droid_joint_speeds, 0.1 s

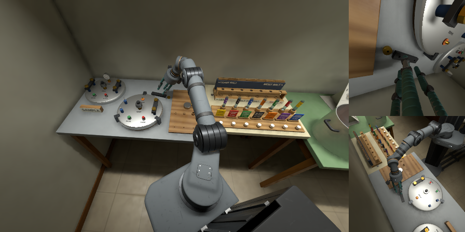R joints 43 -25 69 44 15 63 101, 776 -171 63, 40 32 -86, -49 87 10, 45. Torso joints 749. Base. Head -28 51. Camera 7 133 757, 55 -30 -78, -47 -88 0

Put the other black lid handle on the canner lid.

[-0.26, 0.40, 0.26, -0.37, 0.05, 0.35, 0.29, 0.65, 0.000, 0.000, 0.000, 0.00, 0.00, 0.00]
